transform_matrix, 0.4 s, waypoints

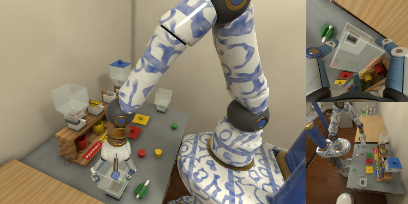R 423 191 130, 14 0 -99, 99 0 14, 98, tips 0 -56 147, 51 28 146, -50 27 146. Base. Camera 211 476 609, 27 -82 -51, -93 -35 7
matrix: 0.003 0.990 0.143 0.423 1.000 -0.003 0.003 0.191 0.003 0.143 -0.990 0.130; gripper: 0.098; thumb: 0.000 -0.056 0.147; index: 0.051 0.028 0.146; middle: -0.050 0.027 0.146
base: 0.000 0.000 0.000

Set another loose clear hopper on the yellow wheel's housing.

matrix: 0.002 0.990 0.143 0.423 1.000 -0.003 0.003 0.190 0.003 0.143 -0.990 0.130; gripper: 0.081; thumb: 0.000 -0.024 0.142; index: 0.005 0.004 0.133; middle: -0.005 0.004 0.132
